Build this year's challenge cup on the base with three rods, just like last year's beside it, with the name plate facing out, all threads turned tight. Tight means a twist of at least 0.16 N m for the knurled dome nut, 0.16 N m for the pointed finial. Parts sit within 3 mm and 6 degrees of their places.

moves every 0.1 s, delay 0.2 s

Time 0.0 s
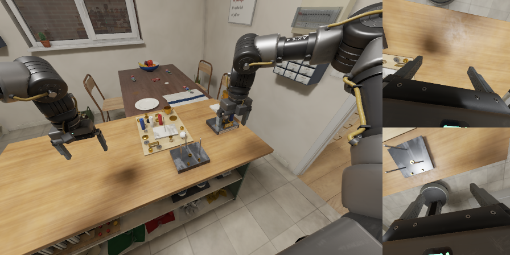C539 R542599371500600500594500534110e589514335 L404607341500600500406500466110e387522284 E480539

hold
B504500501
B514500505
B528500510
B541501516
B551501520
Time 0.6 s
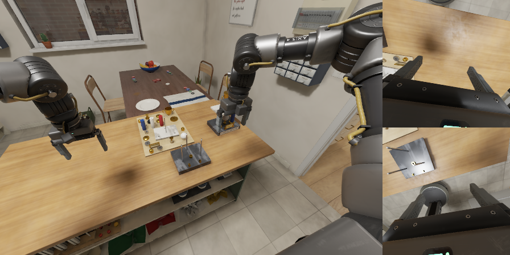C539 R541599371500600501594500534110e590514334 L404606342499600500406500466110e387522284 E480539

B558501521
R498500501 L498501501 B561501521
B561501523
B556501521
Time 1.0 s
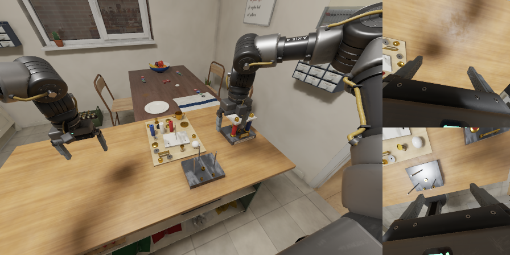C539 R542599371500600500594500534110e592514331 L404607341500600500406500466110e388522281 E480539

B549501518
B538501514
B525500509
R503498496 B511500502
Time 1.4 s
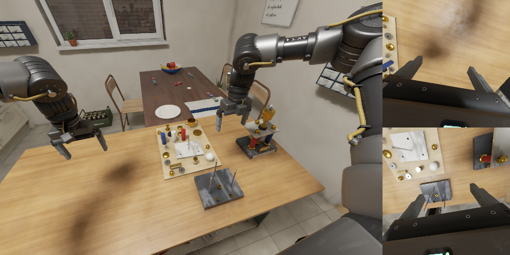C539 R542599370500600499594500534110e590514333 L404607341500600499406500466110e387522282 E480539

B503500495
R503498496 L503497496 B499500486
B499500476
R500501502 L501501502 B500500466
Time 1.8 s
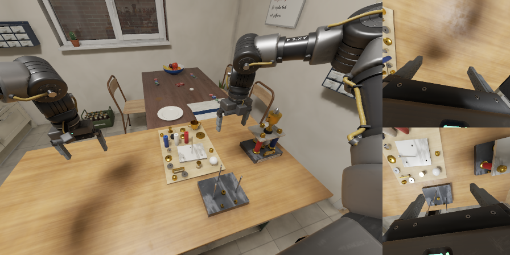C539 R542599371500600500594500534110e588514336 L404606341500600500406500466110e386522283 E480539

R501501502 L501501503 B500500456
B500500447
R503500498 B500500440
L502498499 B500500433
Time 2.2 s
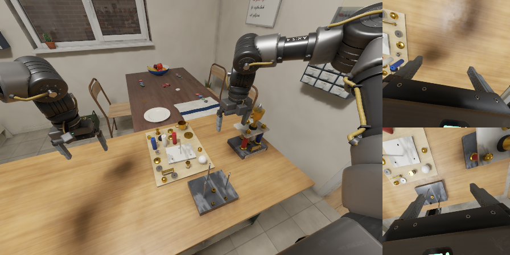C539 R542599371500600500594500534110e590514334 L404607341500600500406500466110e388522283 E480539

B500500427
R500500500 L501500500 B500500423
B500500419
B500500416
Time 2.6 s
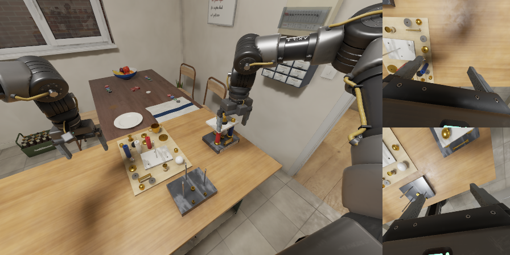C539 R542599371500600500594500534110e587514337 L405607341500600500406500466110e385522280 E480539

R501499499 L501499499 B500500415
B500500417
B500500417
B500500420
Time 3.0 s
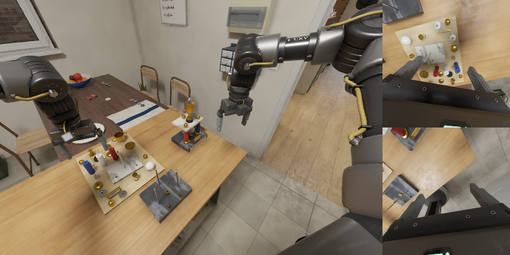C539 R542599371500600500594500534110e590514334 L404606341500600500406500466110e387522284 E480539

B500500425
B500500431
B500500437
B500500444
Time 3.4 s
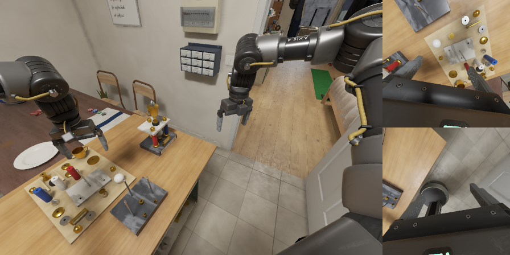C539 R542599371500600500594500534110e590514334 L404607341500600500406500466110e387522284 E480539

B500500453
L498500499 B500500461
R498500500 B500500472
B500500481
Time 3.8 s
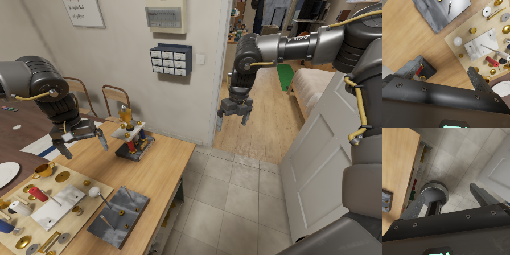C539 R542599371500600500594500534110e590514334 L404606341500600500406500466110e387522284 E480539

L498500499
R498499500
L498500499
hold
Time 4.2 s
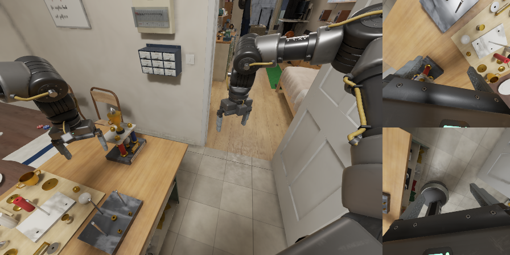C539 R542599371500600500594500534110e589514335 L404606341500600500406500466110e387522284 E480539

hold
hold
E501500
E514502
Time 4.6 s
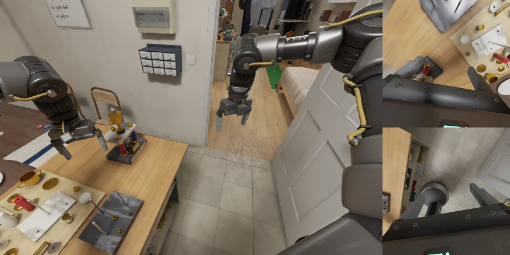C539 R542599371500600500594500534110e589514335 L404607341500600500406500466110e387522283 E480539

E540506
E575511
E607515
E631519
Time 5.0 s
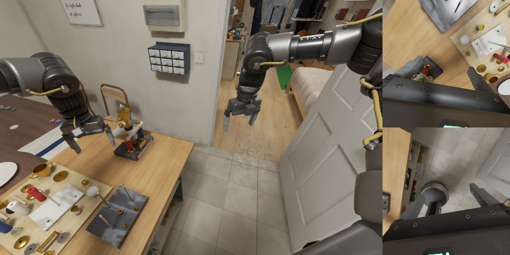C540 R560599364500600500598500522110e603514322 L419606353500600500402500478110e395522298 E487540

E643521
E642521
E627518
E601514
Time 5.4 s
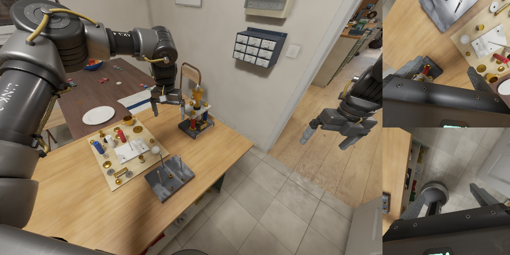C546 R629597303500600500591500459110e638512244 L509604377500600500409500541110e457520348 E524545

E564509
hold
hold
hold
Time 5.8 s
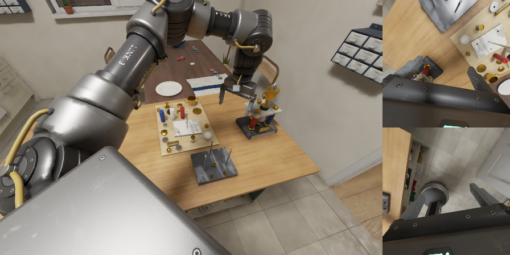C548 R644596264500600500576500435110e636511205 L550603369500600500424500565110e491519356 E540548

hold
hold
hold
L491502502499507501500
L479504504498516502460
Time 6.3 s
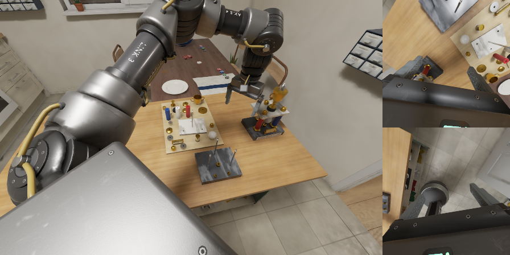C548 R644596263500600500576500435110e636511204 L551603369500600500425500566110e492519356 E541548

L460509508496530505460
L445512511495542507460
L435515513496550509460e472490506
L432515514497553511465
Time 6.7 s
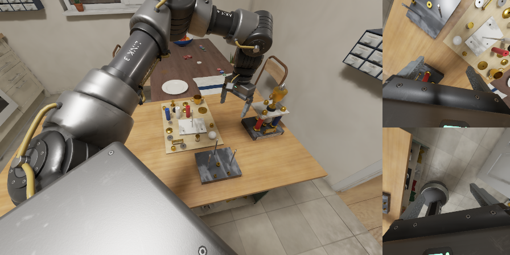C548 R644596263500600500576500435110e636511204 L535607372492600497459500591081e485518359 E541548

L429515514499555512500
L429515514501556512500e465496507
L429515514503556511500e457500509
L428515515505556511500
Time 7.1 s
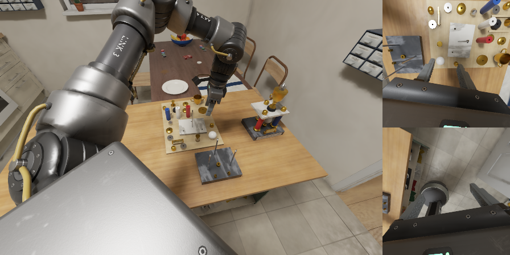C548 R644596263500600500576500435110e636511204 L511612377479598505521499598054e473514361 E541548

L428515514507555510500e436510510
L430516513509554508500
L439518511509548506500e419530506
L450520510508540504500e423536500
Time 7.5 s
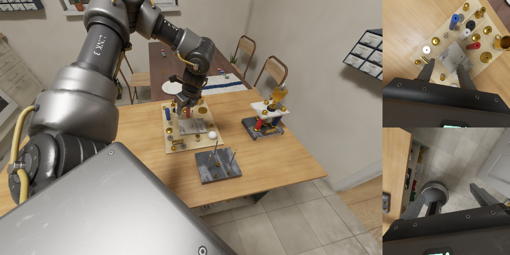C548 R644596263500600500576500435110e636511204 L484619382480593530582500557054e449518364 E541548

L468519507505526502500e444533498
L484516504503514501500e468523498
L496509502e489512500
Le497507501
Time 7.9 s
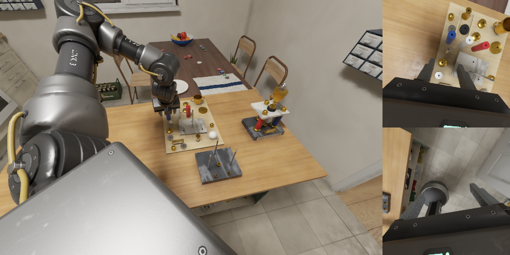C548 R645596263500600500576500435110e637511204 L470626385491590542598499521054e427530364 E541548

hold
hold
hold
L499510500e500510502
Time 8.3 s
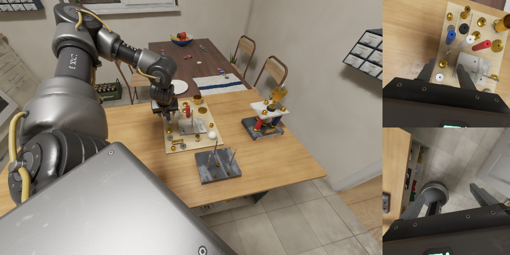C548 R644596263500600500576500435110e636511204 L469627385491590543598500520054e425532364 E541548

L500522499e502521505
L500540499e502533507
L500550501e502543507
L498548501e500543505
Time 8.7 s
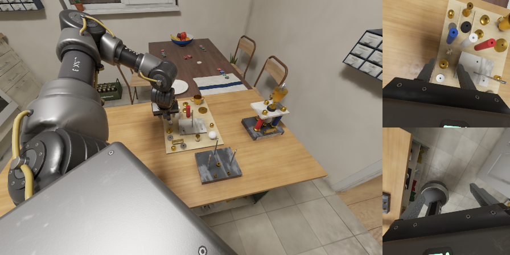C548 R644596263500600500576500435110e636511204 L469634385491590543598500520054e426538366 E541548

L498535500
L499518499
L500506499
hold
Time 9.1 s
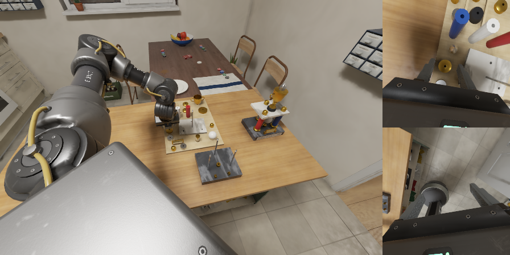C548 R644596263500600500576500435110e637511204 L469649385491590543598500520054e427550367 E541548

hold
hold
L500508500e499508499
L501514500e498516501
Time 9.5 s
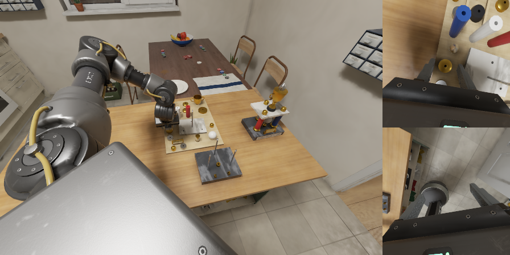C548 R644596263500600500576500435110e636511204 L469649385491590543598500520054e427551367 E541548

L500518500
L500515500
L500509500
hold
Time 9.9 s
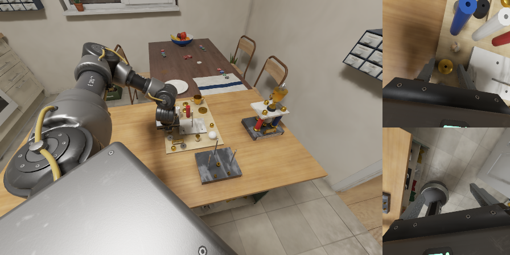C548 R644596263500600500576500435110e636511204 L469655385491590543598500520054e427556367 E541548

L500500500
L500500499500500500493
hold
L500500500
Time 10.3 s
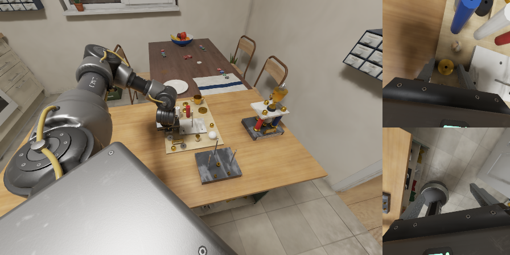C548 R644596263500600500576500435110e636511204 L469656385491590543598500520047e427556367 E541548

L500500500500500500493
hold
L500499500500500500493
hold
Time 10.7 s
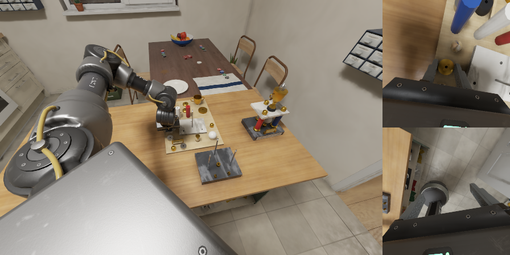C548 R644596263500600500576500435110e636511204 L469656385491590543598500520040e427556367 E541548

L500500500500500500493
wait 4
L500492500
L501483498
L507472491500497500500
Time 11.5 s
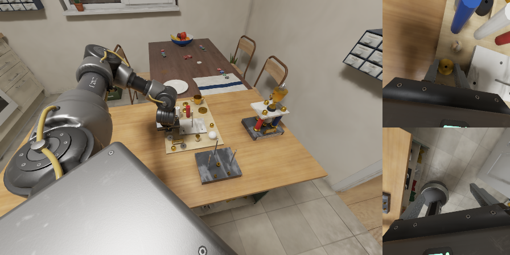C548 R644596263500600500576500435110e636511204 L469655385491590543598500520036e427556367 E541548

L515465481500493500500e528478507
L527464468500488500500e562463511
L534467457500484501500e592449508
L539469451500482502500e609443498
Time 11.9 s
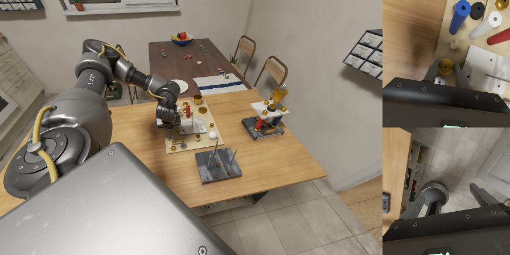C548 R645596263500600500576500435110e637511204 L473645381490590542597499525036e436548369 E541548

L539469448500480502500e608446484
L540470447499480501500e595455474
L538472447499480501500e583456465
L539472447499480500500e571461460
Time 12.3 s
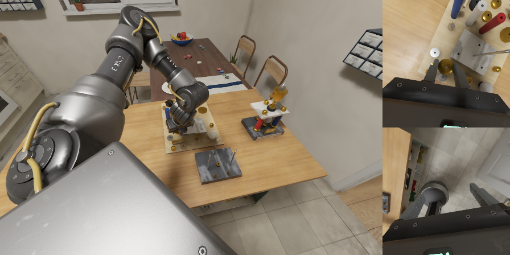C548 R644596263500600500576500435110e636511204 L489631360479590538587499550036e474528365 E541548

L540472447500480501500e560466460
L541472446500480501500e549472461
L540474447499481500500
L535480453499483500500
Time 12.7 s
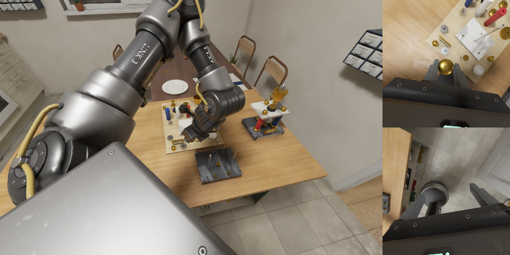C548 R644596263500600500576500435110e636511204 L502622343470590533573499568036e499515350 E541548

L529489462499486500500
L518500476499490500500
L509507487
L503507496
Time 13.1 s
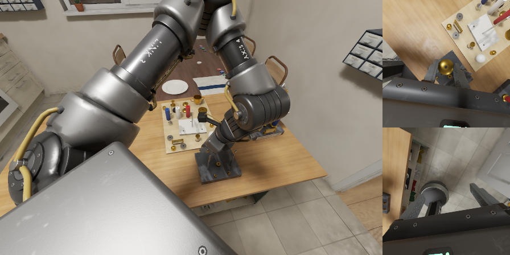C548 R644596263500600500576500435110e636511204 L515616326464590526557500582036e510512341 E541548

L501503499
hold
hold
L500500500
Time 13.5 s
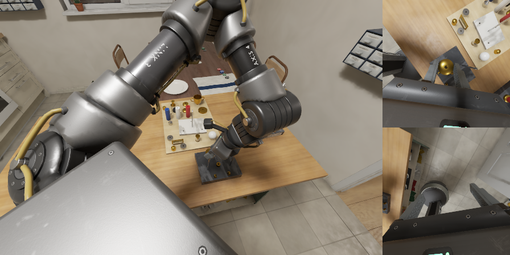C548 R644596263500600500576500435110e636511204 L517618324464590524555500583036e511513340 E541548

L501502501
L501504501
L500506501
L500506500
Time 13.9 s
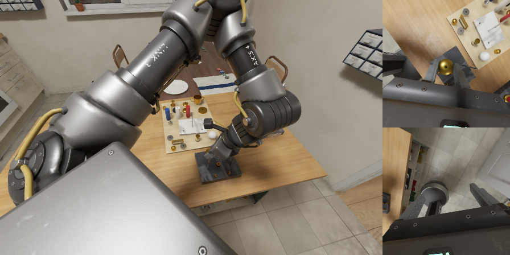C548 R644596263500600500576500435110e636511204 L517618324464590524555500583036e511514341 E541548

L500506500
L500506500
L500506500
L500506500
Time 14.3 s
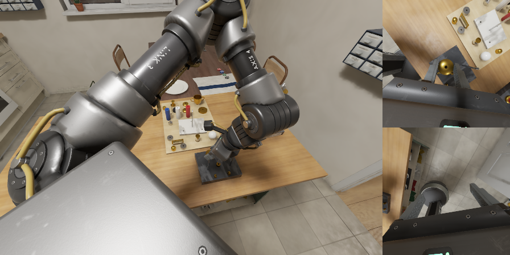C548 R644596263500600500576500435110e636511204 L517621324464590524555500583036e512516341 E541548

L500505500
L500504500
hold
hold
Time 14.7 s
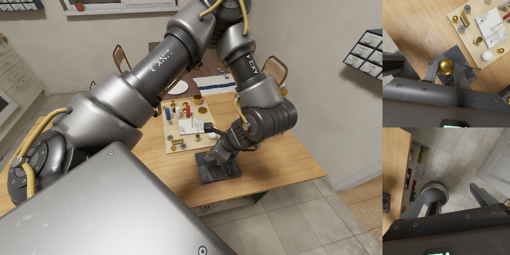C548 R644596263500600500576500435110e636511204 L517623324464590524555500583036e513518341 E541548

hold
L500508500
L500517500e508513499
L500529500
L500537500
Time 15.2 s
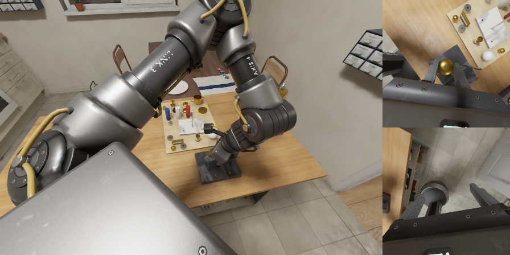C548 R644596263500600500576500435110e636511204 L517625325464590524555500583036e515521342 E541548

L500543500
L500543500
L500538500
L500532500
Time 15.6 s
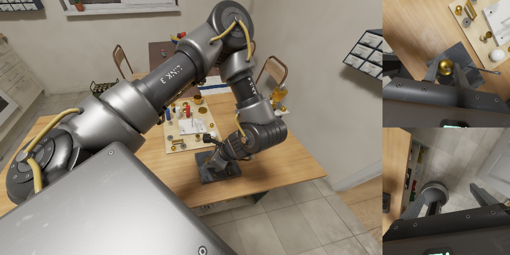C548 R644596263500600500576500435110e636511204 L517639325463590524555500583036e519534342 E541548

L500521500
L500511500e504507497
L500504500e502501498
hold
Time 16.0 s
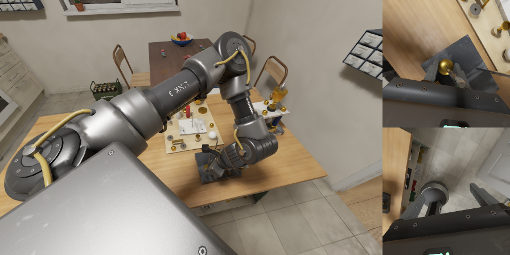C548 R644596263500600500576500435110e636511204 L517651325463590524555500583036e521543342 E541548

L500501500500500500500
hold
hold
L500500500
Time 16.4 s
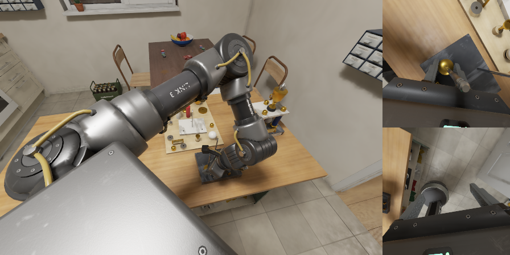C548 R644596263500600500576500435110e636511204 L517650325463590524555500583036e522542342 E541548

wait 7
L500500500500500500510
hold
hold
hold
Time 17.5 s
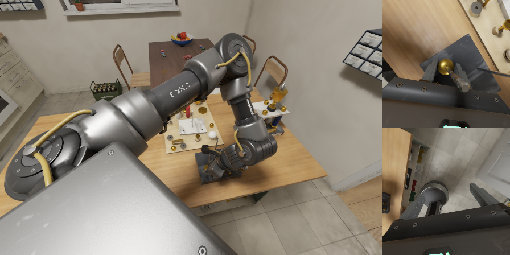C548 R644596263500600500576500435110e636511204 L517650325463590524555500583046e521542342 E541548

L500498500
L500493500
L500483500
L499468500
L499455499
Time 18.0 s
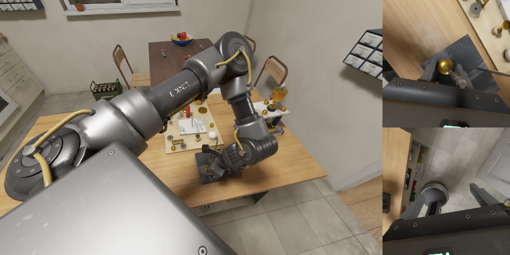C548 R644596263500600500576500435110e636511204 L517646325464590524555500583046e521540342 E541548

L499446501
L499447504500502500500e482451497
L496456515500506500500e478457500
L493470528500512501508
